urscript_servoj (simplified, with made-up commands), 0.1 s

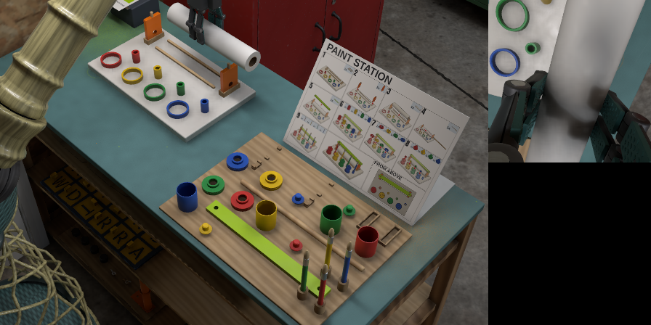R joints 133 1 28 87 -27 -52 -58, 808 10 213, 0 -1 -100, 100 7 0, 57. Torso joints 618. Base. Camera -153 -1259 1407, 44 51 -73, 76 -65 0
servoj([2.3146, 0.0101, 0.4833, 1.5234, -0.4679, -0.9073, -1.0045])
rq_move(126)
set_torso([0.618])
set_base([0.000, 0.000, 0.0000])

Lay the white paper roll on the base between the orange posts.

servoj([2.2991, -0.0578, 0.5167, 1.4524, -0.4355, -0.9455, -0.9675])
rq_move(148)
set_base([0.000, 0.000, -0.0003])
